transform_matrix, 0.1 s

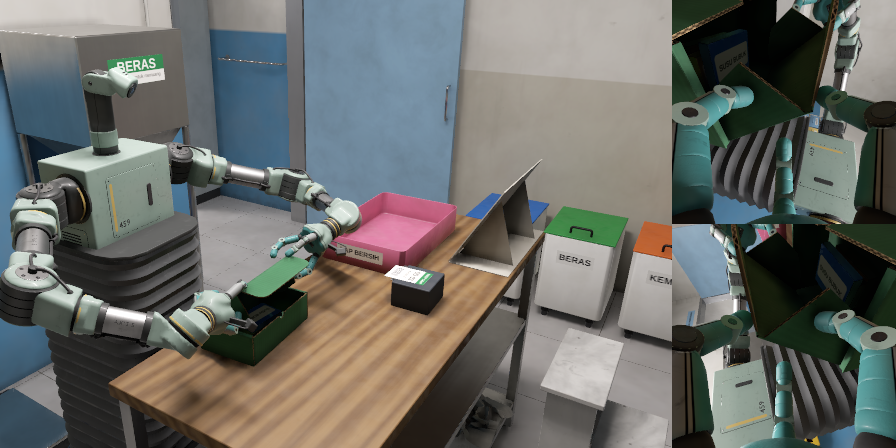R 483 -98 1010, -27 93 -23, -55 -35 -76, 64, tips 0 -40 147, 34 21 146, -34 20 146. L 480 131 1009, -26 -94 -23, 55 -34 77, 65, tips 0 41 147, 35 -20 147, -35 -20 146. Base. Camera 1236 -998 1664, -44 81 -38, 88 48 1
right matrix: 0.792 -0.545 -0.274 0.483 0.085 -0.346 0.934 -0.098 -0.604 -0.764 -0.227 1.010; gripper: 0.064; thumb: 0.000 -0.040 0.147; index: 0.034 0.021 0.146; middle: -0.034 0.020 0.146
left matrix: 0.797 0.547 -0.256 0.480 -0.070 -0.338 -0.939 0.131 -0.600 0.766 -0.231 1.009; gripper: 0.065; thumb: 0.000 0.041 0.147; index: 0.035 -0.020 0.147; middle: -0.035 -0.020 0.146
base: 0.000 0.000 0.000

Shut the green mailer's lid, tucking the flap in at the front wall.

right matrix: 0.734 -0.609 -0.300 0.491 0.089 -0.352 0.932 -0.097 -0.673 -0.711 -0.204 1.000; gripper: 0.063; thumb: 0.000 -0.039 0.147; index: 0.036 0.020 0.146; middle: -0.035 0.021 0.146
left matrix: 0.734 0.619 -0.279 0.487 -0.071 -0.339 -0.938 0.131 -0.675 0.709 -0.205 0.999; gripper: 0.064; thumb: 0.000 0.038 0.147; index: 0.036 -0.020 0.147; middle: -0.036 -0.020 0.146
